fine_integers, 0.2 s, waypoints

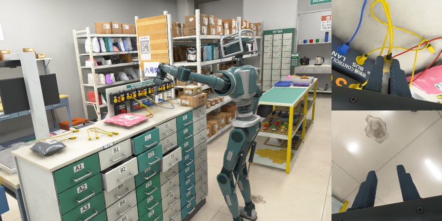R 92 -379 584, -1 -1 -100, 44 90 -1, 34. L 524 409 1194, 30 22 -93, -57 82 1, 13. Base. Camera -747 1786 1515, 63 -74 -24, -77 -64 -6
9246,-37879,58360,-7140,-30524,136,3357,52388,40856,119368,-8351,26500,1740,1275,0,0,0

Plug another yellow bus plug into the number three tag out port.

9295,-37846,58369,-7140,-30524,134,3357,58381,36273,119362,-1547,27594,297,0,-3,1,-1
